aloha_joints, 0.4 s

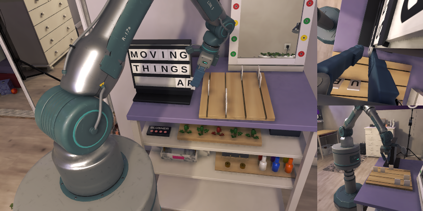R joints 4 44 93 24 54 48, 594 42 89, -13 33 -93, 93 37 0, 18. Torso joints 162. Camera -179 -437 638, 60 54 -58, 61 -79 -11
[0.068, 0.773, 1.624, 0.411, 0.946, 0.841, 0.20, 0.162]

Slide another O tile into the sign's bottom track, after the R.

[0.122, 0.799, 1.544, 0.385, 1.007, 0.834, 0.20, 0.162]
